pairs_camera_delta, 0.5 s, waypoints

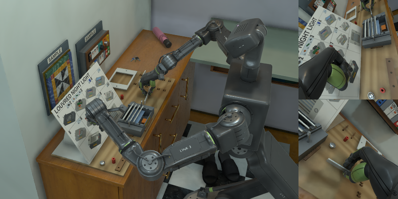R -9 -36 1930, -1 80 60, -98 -14 17, 7, tips 15 36 124, 24 58 126, 6 58 125, -10 40 66, -21 39 60. L -202 125 1545, -1 79 61, 18 60 -78, 0, tips 21 -44 80, 18 -46 124, 6 -44 74, -10 -40 66, -23 -39 60. Base. Camera 1181, 2 -80 -61

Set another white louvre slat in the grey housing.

R: position x=+0 y=+5 z=+3 rotation rx=+0.1 ry=+0.0 rz=+0.1 grip=-7 thumb thumb_x=+0 thumb_y=+5 thumb_z=+0 index index_x=+0 index_y=-6 index_z=+0 middle middle_x=+0 middle_y=-5 middle_z=+0 ring ring_x=+0 ring_y=+0 ring_z=-1 little little_x=+1 little_y=+0 little_z=+0 | L: position x=+0 y=+0 z=+0 rotation rx=+0.1 ry=+0.0 rz=+0.0 thumb thumb_x=+1 thumb_y=-1 thumb_z=+0 index index_x=+0 index_y=-2 index_z=+0 middle middle_x=+0 middle_y=+1 middle_z=+0 ring ring_x=+0 ring_y=+0 ring_z=+0 little little_x=+0 little_y=+0 little_z=+0 | base forward=+0 left=+0 turn_left=+0.0
